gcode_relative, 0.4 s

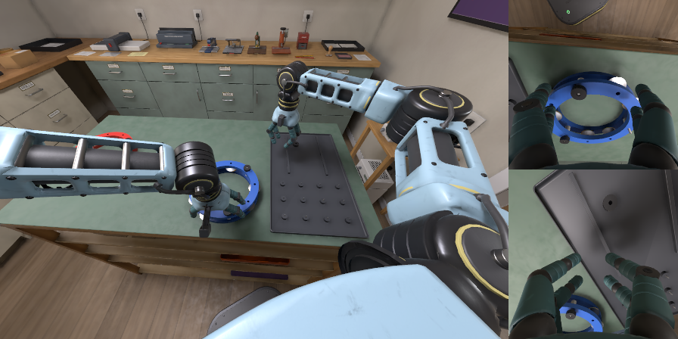R 522 -351 89, 0 0 -100, -84 -54 0, 32, tips 19 -24 131, 19 24 132, -19 24 131, -19 -24 131. L 371 -48 72, 19 -7 -98, 44 90 2, 112, tips 19 66 131, 19 -66 131, -19 -66 131, -19 66 131. Base. Head -26 49. Camera 124 -36 497, 59 -29 -76, -44 -90 0

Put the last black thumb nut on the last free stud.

T1 G91 G1 X4.9 Y-53.2 Z-6.5 A0.2 B0.4 C33.8 S32.7
